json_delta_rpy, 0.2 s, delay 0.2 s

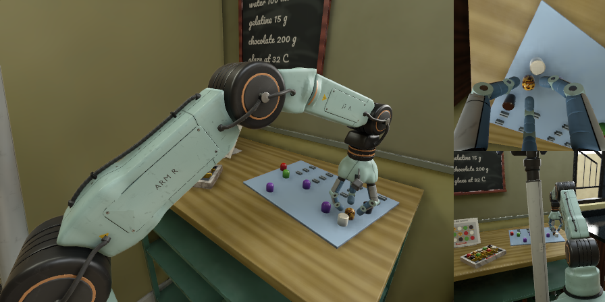R 584 -191 52, 1 -1 -100, 22 98 -1, 38, tips 0 -27 147, 23 14 147, -23 13 146. Base. Camera -34 -344 454, 64 67 -39, 71 -70 -3

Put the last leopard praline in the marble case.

{"arm": {"position": {"x": 0.0, "y": -0.2, "z": -2.1}, "grip": 0.15, "thumb": {"thumb_x": 0.0, "thumb_y": 3.8, "thumb_z": 0.0}, "index": {"index_x": -4.4, "index_y": -2.6, "index_z": 0.1}, "middle": {"middle_x": 3.4, "middle_y": -2.8, "middle_z": 0.0}}}
